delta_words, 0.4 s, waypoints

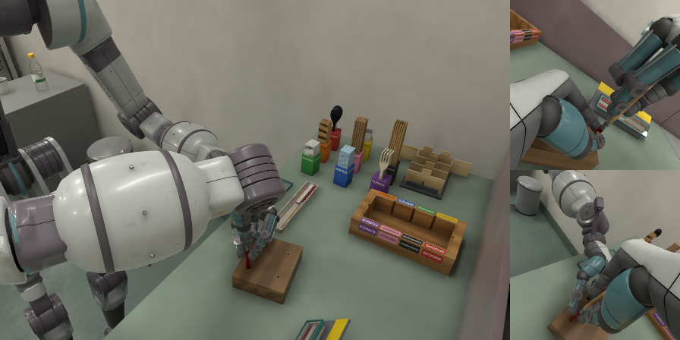R -18 553 558, 1 100 1, 6 -1 100, 5, tips 21 40 153, 24 76 155, 8 54 93. L -16 622 565, -21 35 -91, -97 1 23, 0, tips 22 -45 153, 25 -69 155, 9 -56 78. Camera 706, 0 58 81, 100 0 0

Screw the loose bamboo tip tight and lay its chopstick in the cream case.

R left 1 down 1 away 2 tipnear 1 ccw 48 open 1t500499500i500499500m500500500 L away 1 tipnear 1t502488496i502512496m500500500
